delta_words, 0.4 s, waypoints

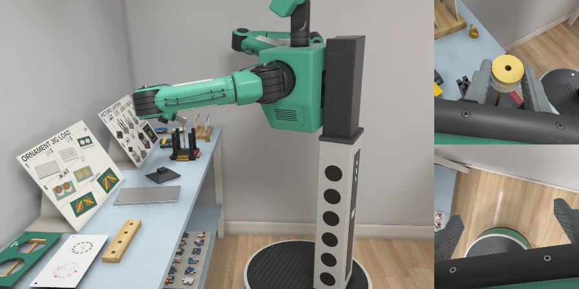R 456 331 1973, -15 93 33, 96 6 27, 110. L -192 452 1668, 67 51 55, 64 -1 -77, 36. Base. Camera 637, -2 33 94, 100 5 0

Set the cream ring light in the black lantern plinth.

R right 0 tipaway 0 L down 6 close 10 B500500500
